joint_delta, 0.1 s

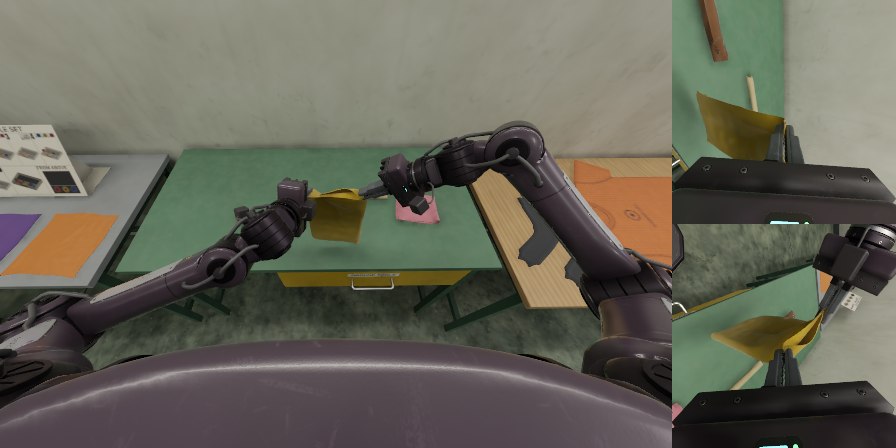R joints 42 49 -33 114 -70 0 150, 488 -71 1234, 23 73 -64, 15 62 77, 2. L joints 28 48 -59 136 13 -70 -39, 492 69 1232, 86 -20 -48, 47 -9 88, 3. Torso joints 944. Base. Head 0 56. Camera 127 0 1642, 56 0 -83, 0 -100 0

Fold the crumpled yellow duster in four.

R470511499507517503474498 L587531365501594496499499 B500500500
